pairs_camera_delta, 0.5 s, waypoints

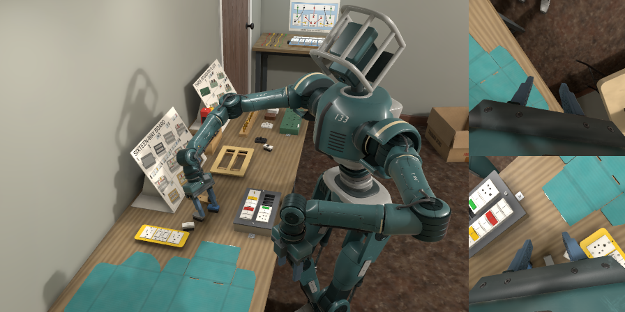R -96 192 1480, 33 90 28, -63 43 -65, 60. L 148 304 1087, 2 84 54, 52 45 -72, 53. Base. Camera 1047, -2 -85 -53

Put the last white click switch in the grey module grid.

R: position x=-62 y=+19 z=+15 rotation rx=+2.8 ry=+27.9 rz=+20.1 | L: position x=+0 y=+0 z=+0 grip=-1 | base forward=+0 left=+0 turn_left=+0.0
